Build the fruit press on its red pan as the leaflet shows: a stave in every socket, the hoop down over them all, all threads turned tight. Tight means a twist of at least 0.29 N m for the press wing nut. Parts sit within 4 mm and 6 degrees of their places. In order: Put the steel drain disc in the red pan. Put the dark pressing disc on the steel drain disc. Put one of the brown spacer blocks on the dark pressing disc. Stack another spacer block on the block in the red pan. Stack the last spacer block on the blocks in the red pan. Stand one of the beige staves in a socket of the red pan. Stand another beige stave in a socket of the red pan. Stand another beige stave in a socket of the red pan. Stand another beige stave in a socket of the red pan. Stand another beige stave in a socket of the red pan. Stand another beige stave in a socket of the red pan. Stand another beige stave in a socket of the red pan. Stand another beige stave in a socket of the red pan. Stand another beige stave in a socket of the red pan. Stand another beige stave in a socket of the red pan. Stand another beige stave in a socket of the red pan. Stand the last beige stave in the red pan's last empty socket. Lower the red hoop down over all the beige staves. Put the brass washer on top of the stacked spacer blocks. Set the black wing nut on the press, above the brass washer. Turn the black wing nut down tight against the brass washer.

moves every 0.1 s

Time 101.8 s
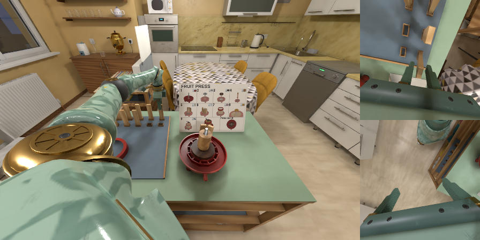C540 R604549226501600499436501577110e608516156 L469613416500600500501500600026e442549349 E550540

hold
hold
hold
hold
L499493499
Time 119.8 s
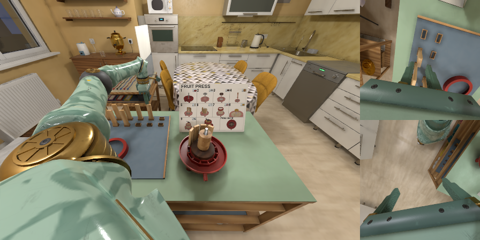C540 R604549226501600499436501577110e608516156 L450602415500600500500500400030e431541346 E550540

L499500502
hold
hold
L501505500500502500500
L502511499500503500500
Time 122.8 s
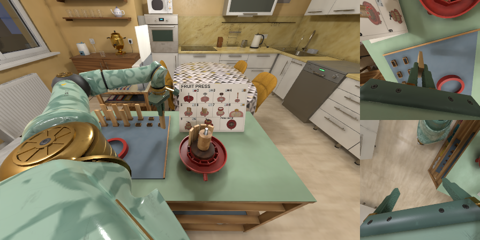C540 R604549226501600499436501577110e608515156 L478597375500600501449501414011e416541338 E550540

L532494453499516500500
L532494453499516500500
L532494453499516500500
L532494453499517500500
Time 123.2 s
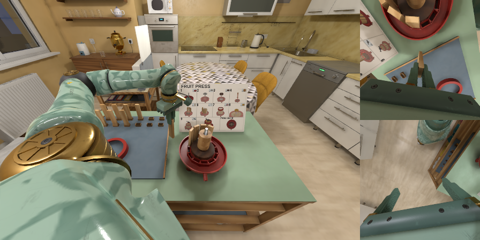C540 R604549226501600499436501577110e608515156 L492595355500600501430501428011e420541340 E550540

L533495454499517500500e524495514
L533497454499516500500e529491515
L530498456499515500500e531494514
L527499460499514500500e530497513
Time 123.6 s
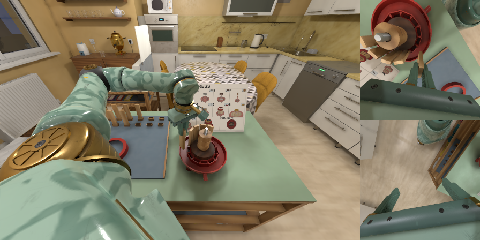C540 R604549225501600499436501577110e607515156 L505593335499600501415500447011e432538346 E550540

L520499471498510500500
L512499482499506499500
L505500491499503499500
hold
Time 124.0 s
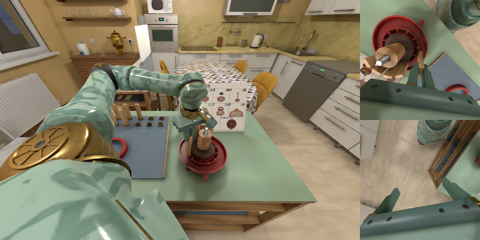C540 R603548225501600499436501577110e607515156 L509593329500600500411500454011e439537348 E550540

L500500499
hold
L501500500
L504502502
L507506504
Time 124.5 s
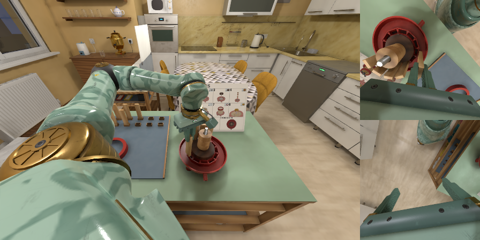C540 R603548225501600499436501577110e607515156 L510593329500600500411500454011e440537349 E550540

L509509505
L509510505
L505510504
L501510501
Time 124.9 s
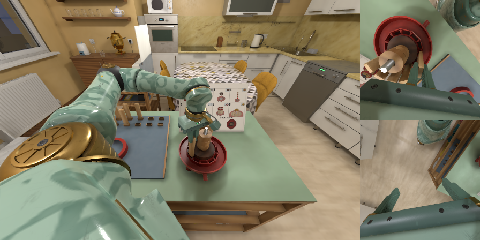C540 R603548225501600499436501577110e607515156 L514598331500600500411500454011e444538349 E550540

L500510500
L500511500
L500510500
L500508500
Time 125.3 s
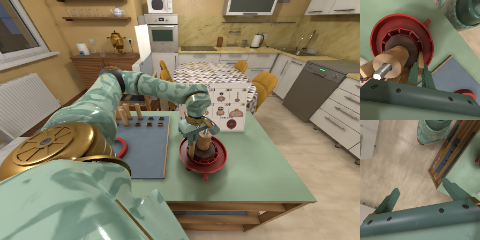C540 R603548225501600499436501577110e607515156 L514603331500600500411500454011e444540350 E550540

L499505500
hold
hold
L500500500
L500500500500500500519
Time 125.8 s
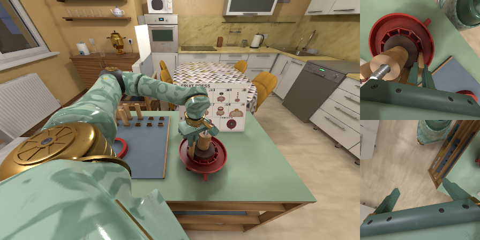C540 R603548225501600499436501577110e607515156 L514604331500600500411500454011e444541350 E550540

hold
hold
hold
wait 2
L500493500
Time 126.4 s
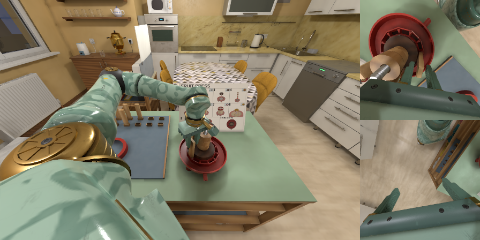C540 R603548225501600499436501577110e607515156 L514604331500600500411500454030e444541350 E550540

L499486500
L493477504500498500500
L484472509500495500500
L471481518500491500500
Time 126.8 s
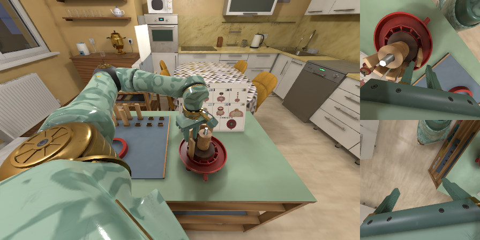C540 R603548225501600499436501577110e607515156 L510595333501600500413501451030e439538348 E550540

L460493525500488501500
L455500528500487501500
L455503529500487500500
L455504529500486500500
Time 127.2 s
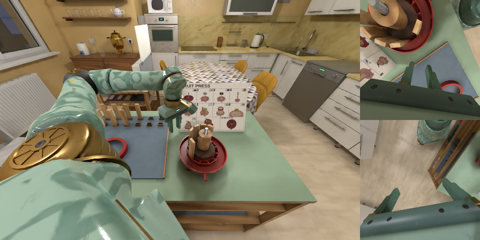C540 R603548225501600499436501577110e607515156 L493594345501600500424501435030e420540340 E550540

L454504529500486501500
L454504529500486501500
L454504530500486501500
L454504530501487501500
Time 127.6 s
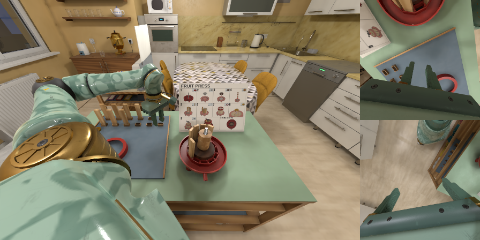C540 R603548225501600500436501577110e607515156 L473595358501600499439500421030e406542330 E550540

L455504529501487501500
L455504529500486501500e486503486
L455504530500486501500e490505489
L454504529501486501500
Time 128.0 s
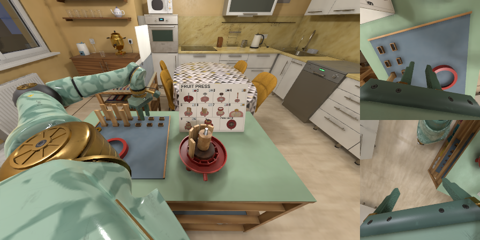C540 R604549226501600500436501577110e608516156 L454597372501600499457500410030e400544323 E550540

L454505529501486501500
L455504529501487501500
L455504529500487501500
L454504530500486501500e503501504
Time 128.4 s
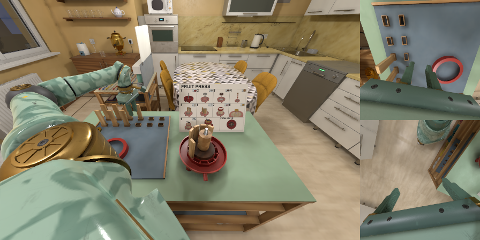C540 R604549226501600500436501577110e608516156 L435599385500600499476499403030e399543322 E550540

L455503530501486501500e506502507
L459504527501488501500
L463504524501489501500
L473503517501492501500
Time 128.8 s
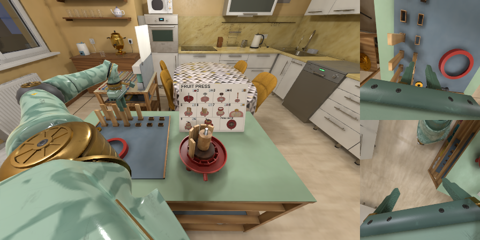C540 R604549226501600500436501577110e608516156 L417601397501600499495499400030e402543326 E550540

L483503510501495501500
L492501505
hold
hold
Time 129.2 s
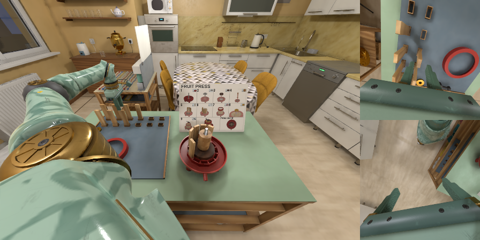C540 R604549226501600499436501577110e608516156 L413602399500600500499500400030e404543327 E550540

hold
L500505501500501500500
L500512501
L500518501500501500500
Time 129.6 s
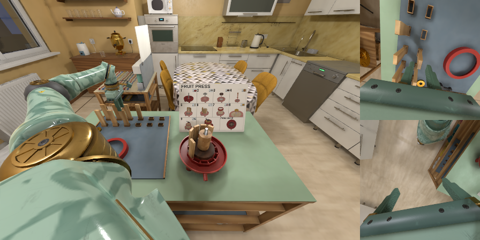C540 R604549226501600499436501577110e608516156 L413604400500600500498500400030e404543328 E550540

L500521500
L500517500
L499511500
L499505499
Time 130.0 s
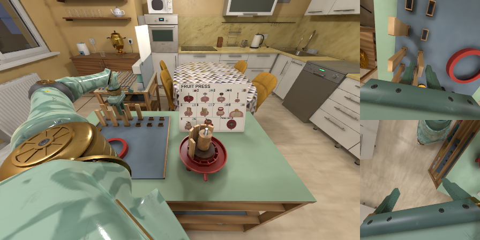C540 R604549226501600499436501577110e608516156 L413612400500600500498500400030e405544329 E550540

L500501499
hold
L500500500500500500470
hold
